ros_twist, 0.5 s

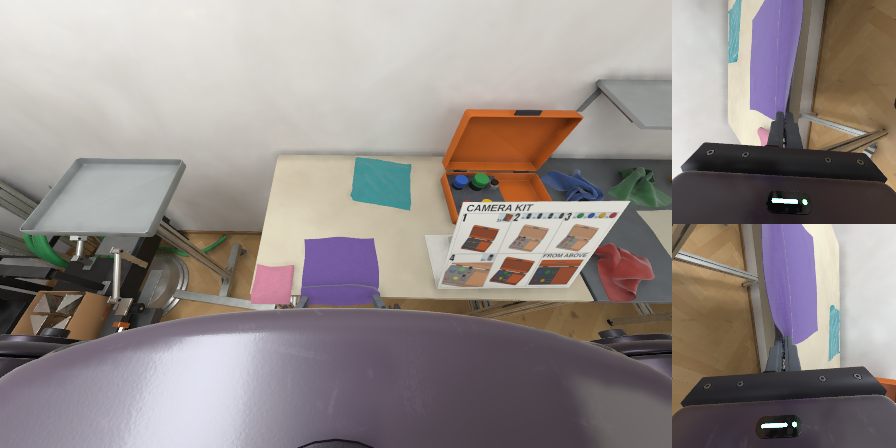R 256 -121 25, 81 25 -53, 55 -1 84, 2. L 250 95 25, 80 -27 -53, -55 0 -84, 2. Base. Head 0 60. Camera 117 0 727, 50 0 -87, 0 -100 0

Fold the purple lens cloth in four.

right_twist: {linear: {x: 0.020, y: 0.000, z: 0.044}, angular: {x: 0.00, y: 0.49, z: 0.01}}
right_gripper: {position: 0.000}
left_twist: {linear: {x: 0.012, y: 0.000, z: 0.045}, angular: {x: 0.00, y: 0.47, z: -0.01}}
left_gripper: {position: 0.000}
cmd_vel: {linear: {x: 0.000, y: 0.000}, angular: {z: 0.000}}
head: {pan: 0.00, tilt: 0.00}
